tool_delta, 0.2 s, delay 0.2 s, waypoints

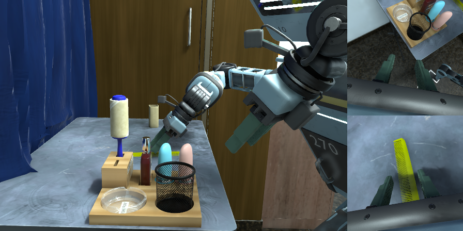R -54 341 976, -64 76 -9, -14 0 99, 50. L 113 149 463, -43 80 41, 70 0 72, 42. Base. Camera 373, 1 24 97, 100 -3 0

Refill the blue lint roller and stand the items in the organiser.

R490500514499500501500 L500500500 B500500500
